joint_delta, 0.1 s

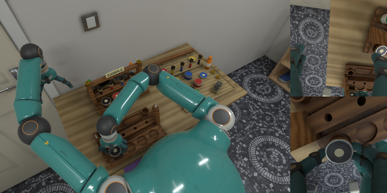R joints 129 17 -74 105 -82 89 51, 297 138 82, 1 0 -100, -42 -91 0, 47, tips 0 -32 145, 12 32 146, -12 31 146. L joints 130 54 -76 51 -81 107 -63, 645 238 225, 0 0 -100, 0 -100 0, 126, tips 0 75 145, 12 -74 147, -12 -74 147. Torso joints 366. Base. Camera -68 218 924, 51 -35 -79, -58 -82 -1

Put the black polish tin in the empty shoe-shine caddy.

R498501498505497498504485t500514497i500489498m500489498
